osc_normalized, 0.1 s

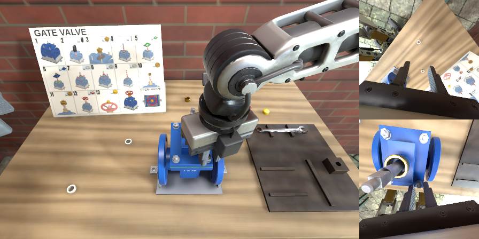R 293 -61 162, 0 0 -100, 34 -94 0, 20. L 301 284 274, 0 0 -100, 87 50 0, 43. Base. Head 0 49. Camera 118 0 476, 66 0 -75, 0 -100 0

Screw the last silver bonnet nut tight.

[0.000, -0.002, 0.005, -0.004, 0.004, 0.332, 0.64, 0.000, 0.000, 0.000, 0.000, 0.000, 0.000, 0.22, 0.000, 0.000, 0.000, 0.000, 0.000]
